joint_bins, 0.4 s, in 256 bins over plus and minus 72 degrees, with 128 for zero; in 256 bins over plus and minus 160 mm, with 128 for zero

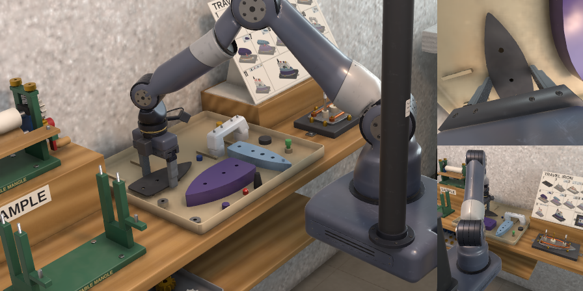R joints -32 52 70 0 57 117, 518 281 23, 0 0 -100, -100 -8 0, 84. Torso joints 512. Base. Camera -758 1189 850, 68 -59 -44, -68 -73 -8

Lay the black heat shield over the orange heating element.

128 125 127 128 132 128 171 128 128 128 128
